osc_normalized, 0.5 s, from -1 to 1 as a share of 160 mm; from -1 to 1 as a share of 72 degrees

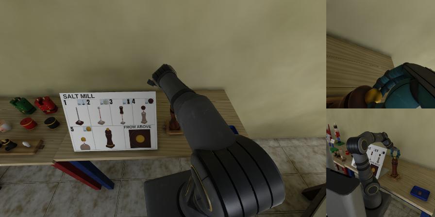R 424 -22 1017, -1 1 -100, 57 -82 -2, 18, tips 12 24 104, 20 55 105, 6 53 105. Base. Camera 15 141 1445, 65 -16 -74, -23 -97 0

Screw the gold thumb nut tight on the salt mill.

[0.005, 0.000, 0.004, 0.000, -0.004, -0.651, 0.94, 0.002, -0.011, 0.002, 0.000, 0.000, 0.000, 0.000, 0.000, 0.000, 0.000, 0.000, 0.000]
